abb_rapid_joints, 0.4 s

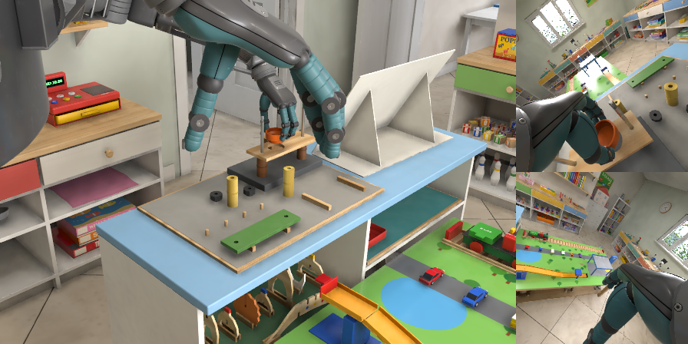R joints 36 124 -13 133 109 -58 34, 388 -361 485, 0 0 -100, 100 0 0, 96, tips 15 -12 123, 21 106 124, 4 106 125, -13 107 122. L joints 47 80 -66 81 122 -50 -68, 498 501 134, 0 0 -100, -65 76 0, 47, tips 15 -15 124, 24 -77 125, 7 -77 125, -10 -42 56. Torso joints 487. Base. Camera 351 -829 682, 7 89 -44, 100 -7 1
T_ROB_R: MoveAbsJ [35.7,123.7,-12.7,132.7,108.5,-58.2,33.8], vmax, fine, tool0;
T_ROB_R: g_MoveTo 96.0;
T_ROB_R: Set_thumb [14.9,-12.0,123.1];
T_ROB_R: Set_index [21.1,105.6,124.2];
T_ROB_R: Set_middle [4.0,106.3,125.3];
T_ROB_R: Set_ring [-12.5,106.7,121.6];
T_ROB_L: MoveAbsJ [46.7,79.6,-66.1,80.9,122.0,-50.3,-68.0], vmax, fine, tool0;
T_ROB_L: g_MoveTo 47.2;
T_ROB_L: Set_thumb [15.0,-15.0,124.2];
T_ROB_L: Set_index [23.7,-77.1,125.2];
T_ROB_L: Set_middle [6.5,-77.3,124.9];
T_ROB_L: Set_ring [-9.9,-42.4,56.2];
Set_torso [486.8];
Set_base [0.0,0.0,0.0];

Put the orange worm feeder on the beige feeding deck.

T_ROB_L: MoveAbsJ [44.9,77.9,-66.3,79.0,122.7,-48.8,-70.0], vmax, fine, tool0;
T_ROB_L: g_MoveTo 32.2;
T_ROB_L: Set_thumb [16.0,-32.9,121.3];
T_ROB_L: Set_index [22.6,-67.6,123.3];
T_ROB_L: Set_middle [6.4,-67.9,122.8];
T_ROB_L: Set_ring [-9.9,-42.0,56.3];
